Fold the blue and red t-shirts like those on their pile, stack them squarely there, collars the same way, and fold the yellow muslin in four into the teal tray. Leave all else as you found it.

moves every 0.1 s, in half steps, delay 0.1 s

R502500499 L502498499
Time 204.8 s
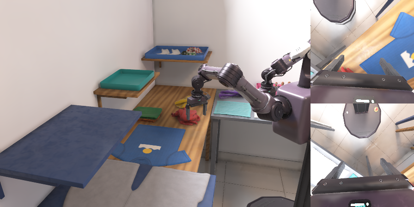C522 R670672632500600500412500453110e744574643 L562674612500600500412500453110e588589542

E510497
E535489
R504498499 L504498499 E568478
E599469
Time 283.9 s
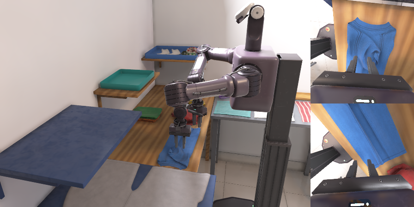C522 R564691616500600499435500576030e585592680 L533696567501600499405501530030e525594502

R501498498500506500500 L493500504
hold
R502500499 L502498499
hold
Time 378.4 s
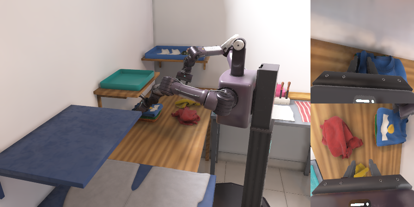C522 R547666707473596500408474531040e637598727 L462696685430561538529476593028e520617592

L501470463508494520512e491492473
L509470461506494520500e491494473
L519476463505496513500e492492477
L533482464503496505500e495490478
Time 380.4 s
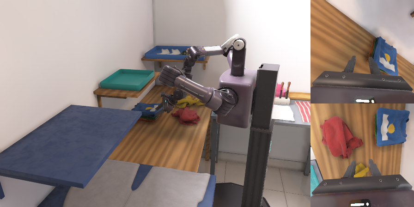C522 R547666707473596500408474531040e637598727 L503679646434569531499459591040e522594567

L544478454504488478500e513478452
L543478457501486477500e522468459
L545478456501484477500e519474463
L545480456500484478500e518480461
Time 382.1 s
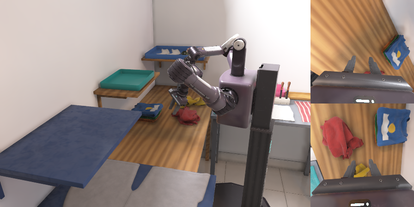C522 R548667706475597500409476534036e637598727 L526669624462590519460465585040e532583544

R517522489500516491500
R519528488499520489500
R520534487498522488500
R522538486497524486500
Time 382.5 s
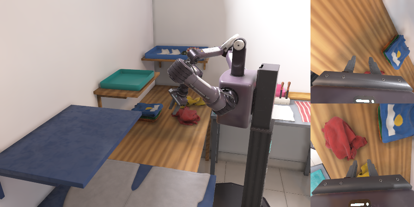C522 R551672705481598502412482545030e634598727 L526669624462590519460465585040e532583544

R520540487497524486500
R520540487498524488500
R520542487498524488500
R517540489496522488500
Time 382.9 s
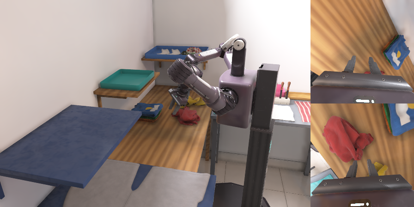C522 R555681702492600503421492561030e629599727 L526669624462590519460465585040e532583544

R513536491496518488500
R511526492496512493500
R508518494497508495500e487500498
R504508495499506498500
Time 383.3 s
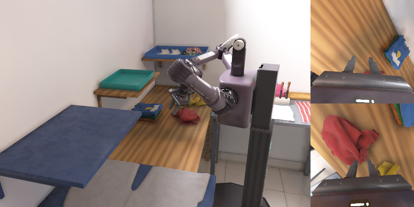C522 R558689700499600500429499570030e625602727 L526669624462590519460465585040e532583544

R501502497500502500500
hold
R502498499
hold
R501502497
R501506497500498500500
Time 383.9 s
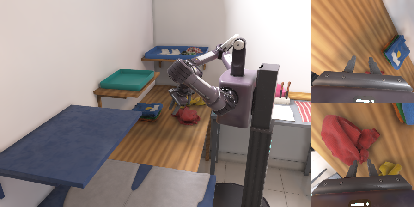C522 R558689700500600500430500571030e624601727 L526669624462590519460465585040e532583544

R499512498500496500500
R499516498500496500500
R501520497500496500500
R501522497500494500500
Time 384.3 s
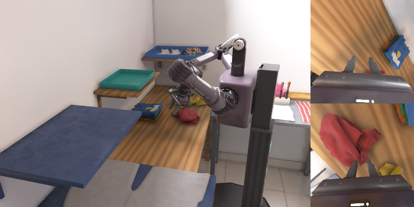C522 R558692700500600500428500570030e623602727 L526669624462590519460465585040e532583544

R499520498
R499518498501496502500
R501514497
R501508497500498500500
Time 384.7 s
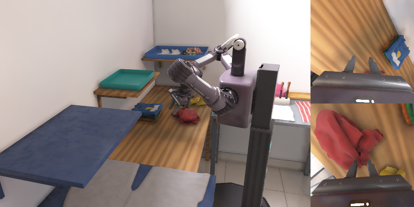C522 R557697700500600500426500567030e622604728 L526669624462590519460465585040e532583544

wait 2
R502500499
hold
R502500499500500500486
R503498496
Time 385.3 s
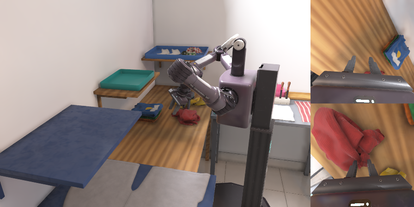C522 R557698700500600500425500566030e621604728 L526669624462590519460465585040e532583544

R506498495
R504498495
hold
R504498495500500500478
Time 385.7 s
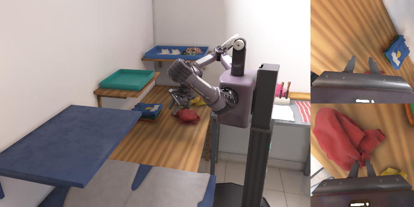C522 R558698699500600500425500566016e622605728 L526669624462590519460465585040e532583544

R506498495
R504498495
hold
hold
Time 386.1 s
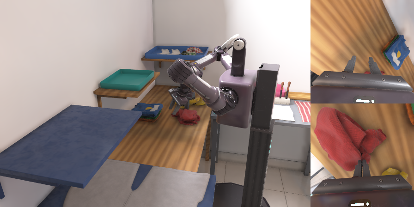C522 R558698699500600500425500566002e622605728 L526669624462590519460465585040e532583544

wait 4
R502490499 L502498490500498500500
R502480499 L501496484502496499500
R501468497 L499494476504494498500
R501458497 L496494466504492498520
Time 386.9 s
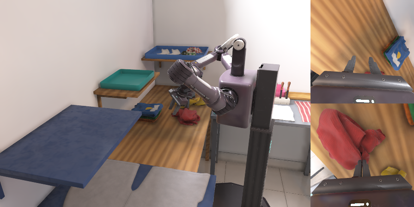C522 R558695699500600500425500566002e622604728 L526668622462590519458465584040e532583542

R501450497503498501500e509476491 L497492459504490498500
R503446496504498503500e510466485 L496492457504490498500
R503446496504498507500e519464485 L497492459504492498500
R500448496504498512500e527472491 L498494465504492498500e474556468
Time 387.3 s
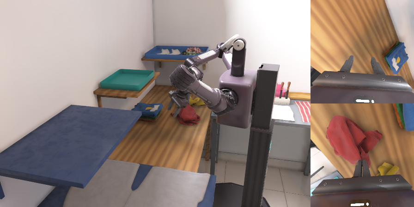C522 R558685698498600501424498565002e625599726 L525667613462591519451463579059e533587533

R501466497502498508500 L498496479e461564486
R498486501 L498500492500498500500e479532499
hold
hold
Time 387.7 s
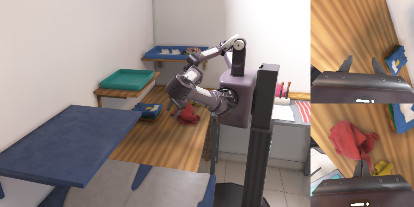C522 R558679698494600502424494565002e629595725 L524667609462591519449462577060e529596528

R504498498501500502500
hold
hold
hold
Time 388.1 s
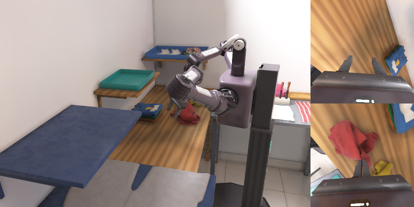C522 R558679698493600503424493565002e630595725 L524666610462590519449463577060e529596528

hold
hold
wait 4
R503492496502500504500
R503484494502498508500
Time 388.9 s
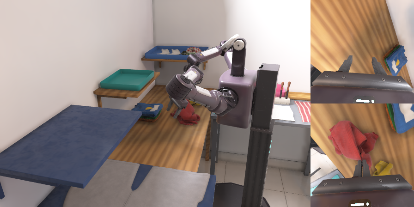C522 R558679698493600503424493565002e630595725 L524666610462591519449463577060e529596528

R507474492504498512500
R510466488506498515500
R510458485507496517500
R510454485506496520500
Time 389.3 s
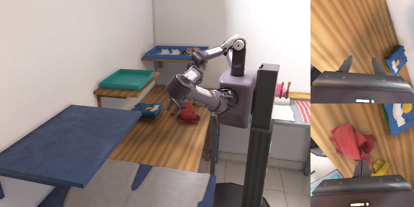C522 R559673696483598506424483563002e635595726 L524666610462591519449463577060e529596528

R510458488506496520500
R508462489507496517500
R506470490504498512500
R505480493502498508500
